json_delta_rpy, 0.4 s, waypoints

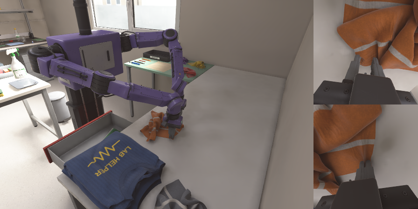R 556 84 794, 0 0 -100, 96 29 0, 3. L 489 241 806, 0 1 -100, -98 -21 0, 30. Base. Camera 935 -549 1416, -52 69 -50, 79 61 0

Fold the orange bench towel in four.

{"right": {"position": {"x": 0.2, "y": -0.2, "z": -1.2}, "grip": 0.00}, "left": {"position": {"x": -0.2, "y": 5.1, "z": 17.3}, "grip": 0.49}, "base": {"forward": -0.2, "left": 0.0, "turn_left": 0.0}}
